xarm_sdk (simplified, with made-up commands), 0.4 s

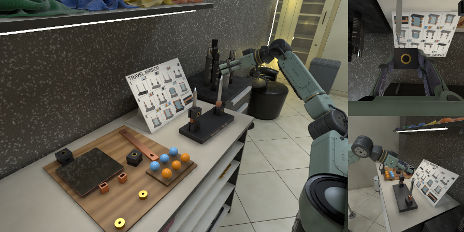R 720 -576 303, 88 -4 -47, 3 100 -3, 49. Base. Camera 320 401 625, 51 -70 -50, -81 -59 1
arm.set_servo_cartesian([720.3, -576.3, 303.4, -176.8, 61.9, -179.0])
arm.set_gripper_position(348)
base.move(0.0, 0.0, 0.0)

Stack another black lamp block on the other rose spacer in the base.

arm.set_servo_cartesian([734.2, -600.4, 287.2, -180.0, 64.9, -185.5])
arm.set_gripper_position(264)
base.move(0.2, 0.1, 0.0)
